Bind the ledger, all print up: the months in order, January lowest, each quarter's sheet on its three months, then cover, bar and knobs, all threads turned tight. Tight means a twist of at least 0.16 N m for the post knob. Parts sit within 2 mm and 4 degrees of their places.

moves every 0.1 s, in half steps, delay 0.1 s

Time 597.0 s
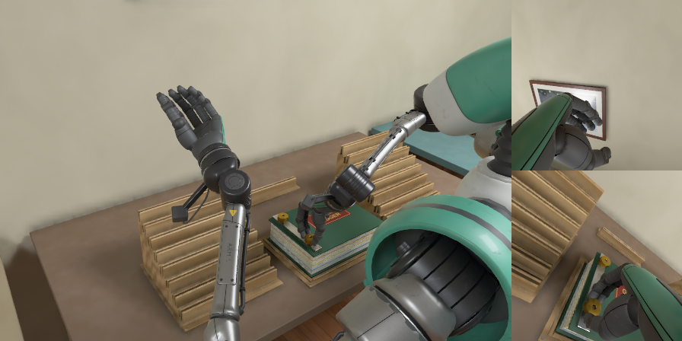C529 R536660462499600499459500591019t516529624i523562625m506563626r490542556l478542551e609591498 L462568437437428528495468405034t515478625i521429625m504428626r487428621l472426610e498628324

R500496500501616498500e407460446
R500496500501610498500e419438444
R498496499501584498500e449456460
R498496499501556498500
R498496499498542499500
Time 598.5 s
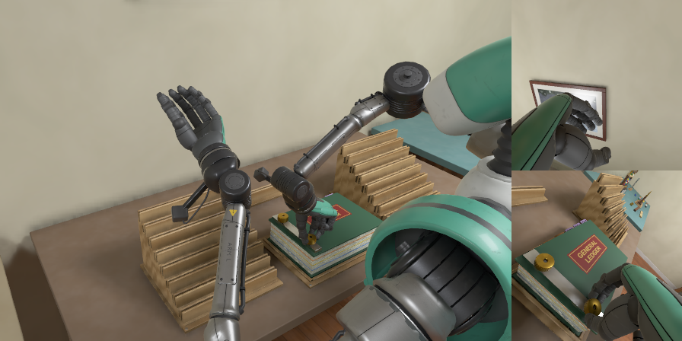C529 R536660462501600500571500570019t515529624i523562625m506564626r490542556l478542551e583575478 L462568437437428528495468405034t515478625i521429625m504428626r487428621l472426610e498628324

R500496500500464500500t500499500i499501500m500501500
R500498500500432500500t500498500i499501500m500501500
R502500501498404499500t500498500i500502500m500502500e535490528
R503500499498390499500t500494500i500506500m500507499r500499502l500499501e552504550
R503502499499386502500t500493500i500507500r500497503l501498505
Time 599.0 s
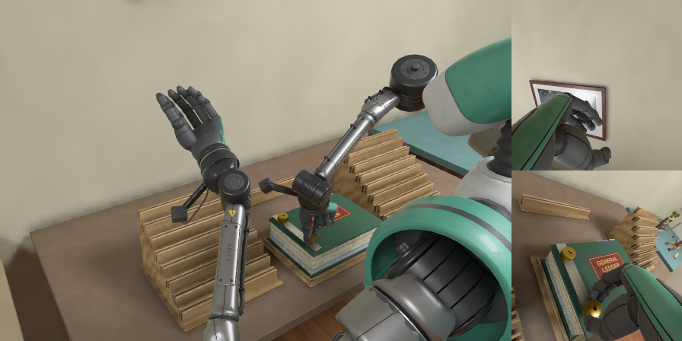C529 R536660462500600500533500595025t515526624i523565625m506567627r490542556l478542551e587572481 L462568437437428528495468405034t515478625i521429625m504428626r487428621l472426610e498628324

R502500501499386502500t500496500i500505500m500504499r500498506l500499503
R504500500500386500500t500499500r500499504l501499506e582474538
R503500499500386500500t500501500m500499500r500500503l501499504e592474537
R503500499497386501500r500500502e606500543
R503500499497386501500r500500502l500500502e619536550
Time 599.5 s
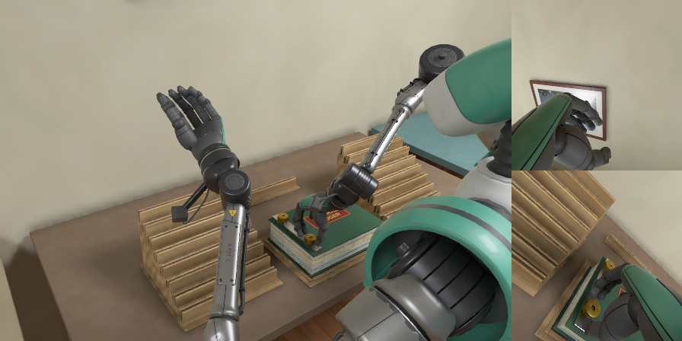C529 R536660462501600501429500571036t515521624i523572626m506572626r490540562l479540558e606568492 L462568437437428528495468405034t515478625i521429625m504428626r487428621l472426610e497628324

R505502503497390501500r500500502
R505502503497402501500r500500502l500500501
R502502501497418501500r500500502
R500500500497428501500
R499500502497440501500
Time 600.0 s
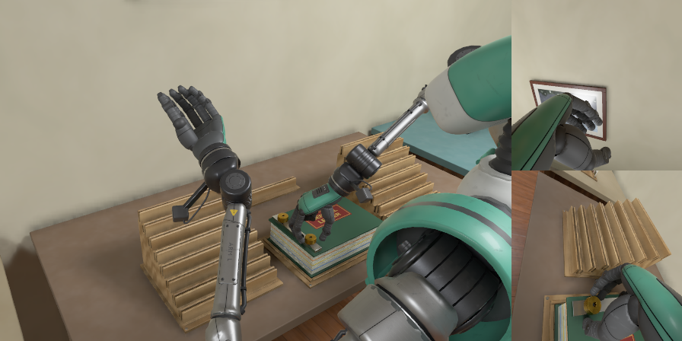C529 R537660462501600501400501492035t515521624i523572626m506572626r490540565l479539559e625570498 L462568437437428528495468405034t515478625i521429625m504428626r487428621l472426610e498627324

R497498505499452502500e485470485
R498498503499460502500
R500500500498460499500e527570529
R500498500498460499500
R502500501498454499500e523588524
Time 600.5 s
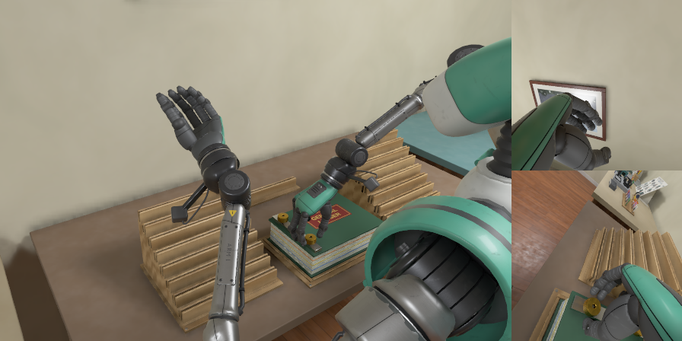C529 R536660462500600500412501452035t515521624i523572626m506572626r490540566l479539559e625569498 L462568437437428528495468405034t515478625i521429625m504428626r487428621l472426610e497628324

R501500498499434502500e504602518
R502500501499412502500
R502500501499398502500
R500498500497390501500e420534488
R498500499498386499500
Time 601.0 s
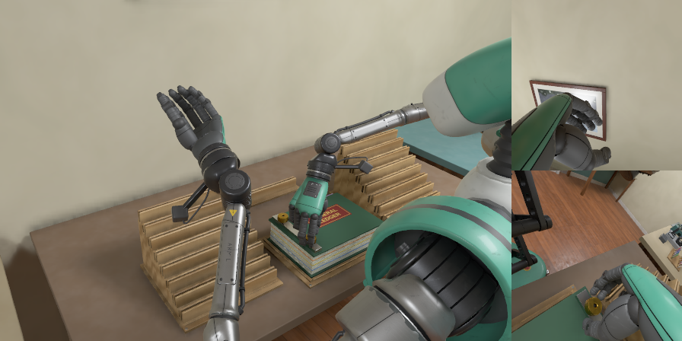C529 R537660462500600500463500407035t515522624i523572626m506572626r490540566l479539559e623590501 L462568437437428528495468405034t515478625i521429625m504428626r487428621l472426610e497628324

R497500498500384500500e398512469
R498500499502384501500
R497500501502388501500e407500458
R499500502501422498500
R499500502503464499500
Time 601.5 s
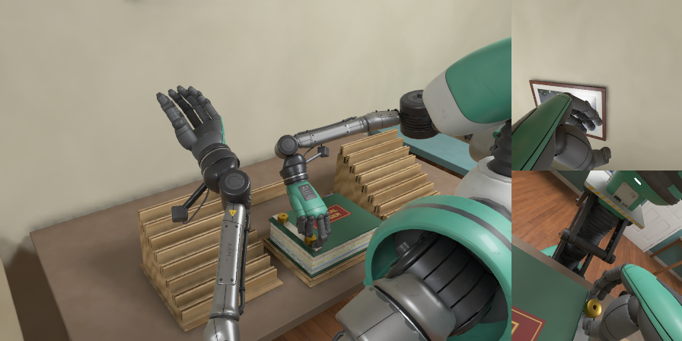C529 R537660462499600499551499414035t515522624i523572626m506572626r490540566l479539559e600594494 L462568437437428528495468405034t515478625i521429625m504428626r487428621l472426610e497628324

hold
R500500500503500499500
hold
Rt500502500i500498500m500498500
Rt500506500i500495500m500494500
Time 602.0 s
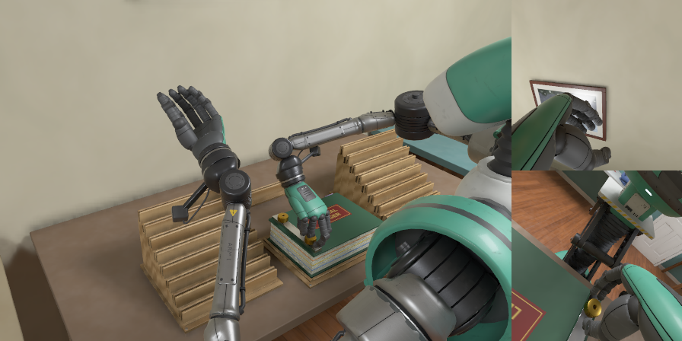C529 R537660462500600500563500423035t515522624i523572626m506572626r490540566l479539559e596594492 L462568437437428528495468405034t515478625i521429625m504428626r487428621l472426610e497628324

Ri500495500
R502498501500502500500t500505500i500495500m500494500
R502498501500504500500t500505500i500495500m500494500
R500498500500510500500t501500500i500494500m500499500
R500500500500520500500t500499500i500494500
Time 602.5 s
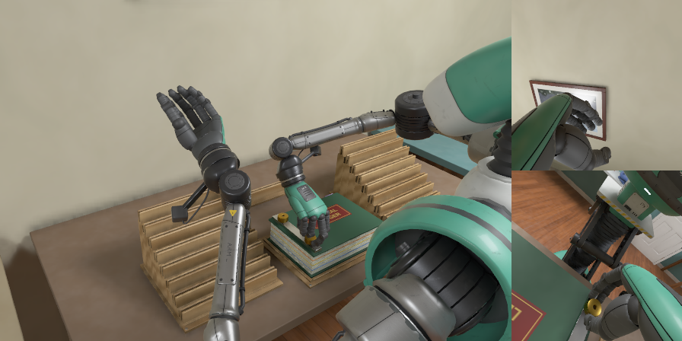C529 R537660462500600500562500421022t515527625i523564626m506565627r490540566l479539559e597594492 L462568437437428528495468405034t515478625i521429625m504428626r487428621l472426610e497628324

R500500500502552501500t501505499i500498499m500495498e538498521
R502500501502590501500t501514497i499495498m500491497r500501498l500500498
R502500501500612500500t502521494i498492497m500489496r500500497e593492538
R502500501500618500500t502524492i498489496m499487495r500500497l501500497
R500500500500618500500t503525491i498487496m499485494r500500497e598476525
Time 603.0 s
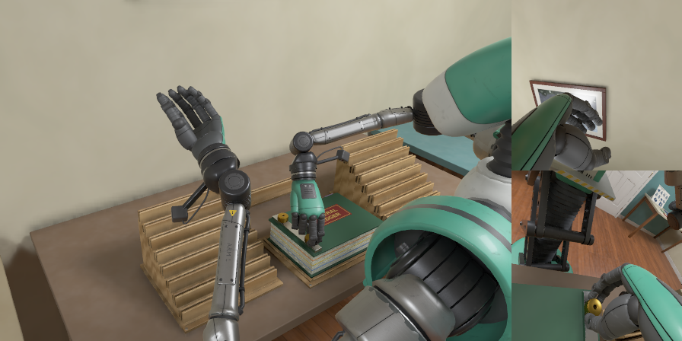C529 R537660462501600500501500400019t515529624i524562625m507565626r490540563l478540558e609594498 L462568437437428528495468405034t515478625i521429625m504428626r487428621l472426610e497628324

R500500500502618501500i498487495r500500497l501501498
R499500502502604501500r500500497l500500498e567456507
R500500504501588503500r500500497l500500498e546446500
R500500504501578503500
R500500504500572500500r500501497l500501498
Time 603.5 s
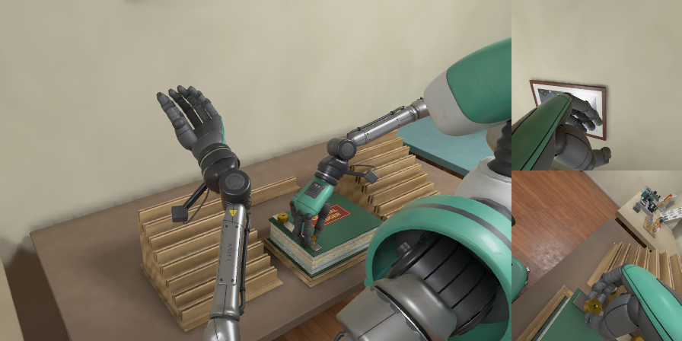C529 R537660462500600500422500438018t515530624i524562625m506564626r490540559l479540554e628584501 L462568436437427528495468405034t515478625i521429625m504428626r487428621l472426610e498628324

R501500503500564500500e502456492
R501500503501560498500e508498502
R501500503503560499500r499501499l500501498e512534507 Le497502501
R501500503503574499500e504554509
R500500504502590501500
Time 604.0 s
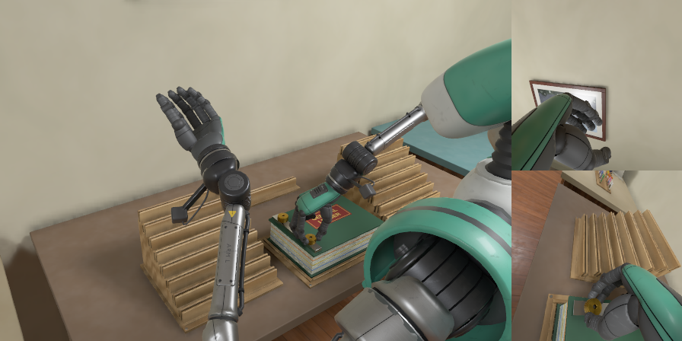C529 R537660462501600500401501489018t516530624i524562625m506564626r490541557l478541552e630580501 L462568437437428528495468405034t515478625i521429625m504428626r487428621l472426610e497628324

R498498503502604501500t501524491r500502499
R498498503503612499500e422518493
R498498503503616499500
R498498503503618499500e388520470
R499498502503618499500
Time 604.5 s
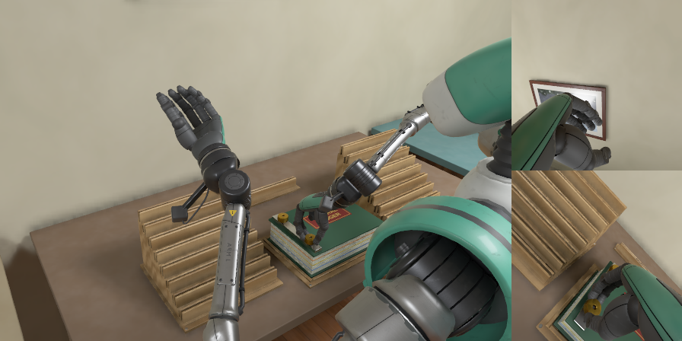C529 R536660462500600499433501575018t516529624i524562625m506563626r490543556l478542551e617588500 L462568437437428528495468405034t515478625i521429625m504428626r487428621l472426610e497628324

R500496500503618499500i498489496e400520458
R502496501501608498500e412492453
R502496501501590498500e430464457
R504496500501576498500t508526491i498491497m499484493e446454461
R504496500501570498500t512526491e456458464
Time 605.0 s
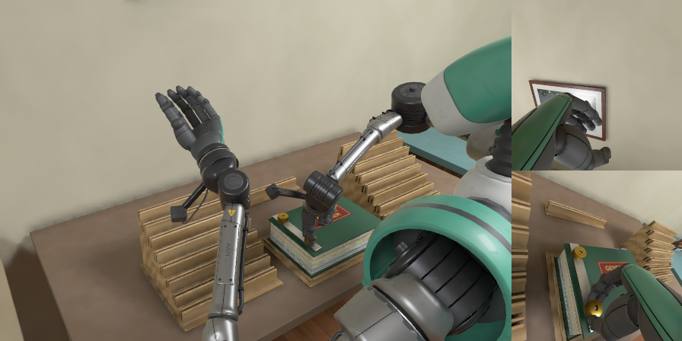C529 R535660462499600500519500598018t507529624i524559624m507565626r490543556l478542551e594589490 L462568437437428528495468405034t515478625i521429625m504428626r487428621l472426610e498628324

R504496500501570498500e467482473
R503496499500570500500e475500479
R504496497498556499500t514526491m498483492e484502487
R504496497498532499500
Rt516525491m498481491
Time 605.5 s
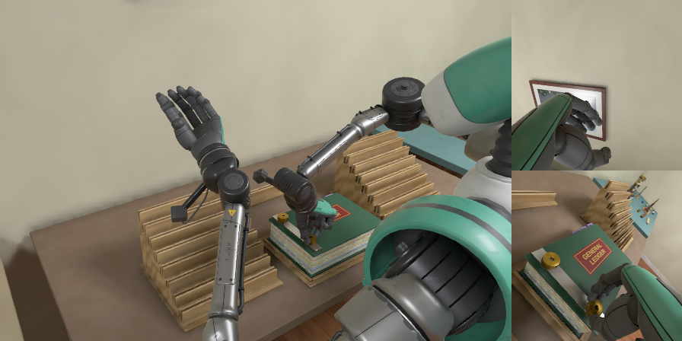C529 R535660463500600500567500574017t508530624i524558624m507566627r490543556l478542551e585585483 L462568437437428528495468405034t515478625i521429625m504428626r487428621l472426610e497628324

hold
hold
Rt506514496i499497499m500489496
R506498494498498499500t492497501i500501500m501500500
R505498491497496501500t491489503i501503501m500502501
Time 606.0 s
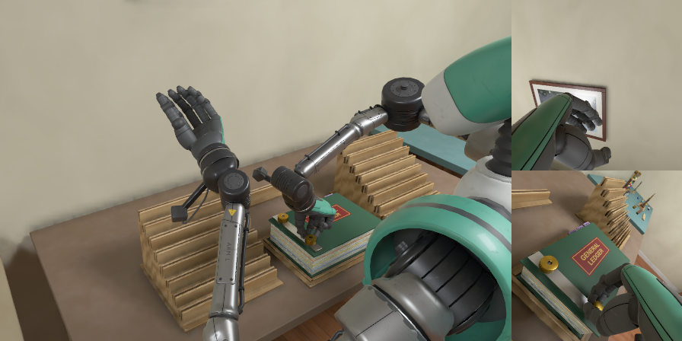C529 R535660463500600501569499572006t524540621i523556623m506565626r490543556l478542551e585585483 L462568437437428528495468405034t515478625i521429625m504428626r487428621l472426610e497628324

R505500491497492501500t491489502i501503500m500503500
R504502493498480499500t491491501i501503500m500503500
R504502497500464500500t493496500i500503500m500503500
R503502499500440500500t496492500i500510501m500506499r500499502l500499501e516474509
R503500499497420501500t499494500i499512501m500504499r500498506l501498505
